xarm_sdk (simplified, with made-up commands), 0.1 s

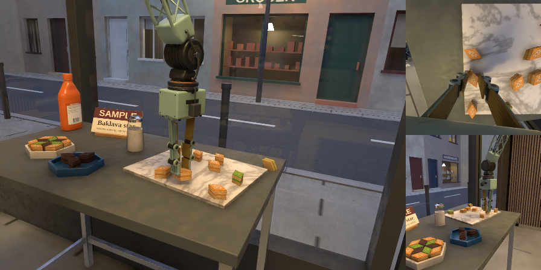R 689 -197 73, 0 0 -100, 95 -30 0, 33. Base. Camera -41 -590 420, 88 39 -28, 42 -91 5
arm.set_servo_cartesian([689.4, -197.4, 73.1, 179.9, -0.1, 72.7])
arm.set_gripper_position(158)
base.move(0.0, 0.0, 0.0)

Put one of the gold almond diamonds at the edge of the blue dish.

arm.set_servo_cartesian([691.0, -172.4, 105.2, 179.9, -0.1, 72.2])
arm.set_gripper_position(157)
base.move(-0.1, 0.0, 0.0)
